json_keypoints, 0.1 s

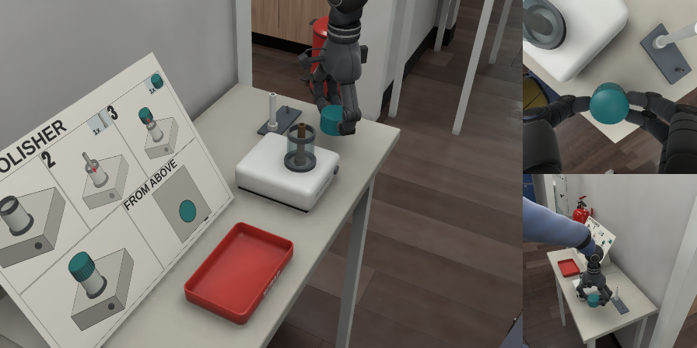R 658 -29 930, 0 1 -100, 92 -40 0, 48, tips 0 -38 162, 15 33 160, -15 32 160. Camera -1 685 1566, 61 -48 -63, -62 -78 0
{"arm": {"points": [657.6, -29.5, 1050.1, 626.4, -14.9, 930.3, 688.6, -42.2, 930.0], "thumb": [0.0, -38.0, 161.6], "index": [15.2, 32.5, 159.7], "middle": [-15.2, 32.4, 159.6]}}

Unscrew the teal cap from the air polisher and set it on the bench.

{"arm": {"points": [663.5, -41.2, 1020.1, 640.7, -28.0, 900.1, 687.6, -53.3, 900.2], "thumb": [0.0, -30.0, 158.9], "index": [15.2, 25.8, 158.0], "middle": [-15.2, 25.7, 157.0]}}
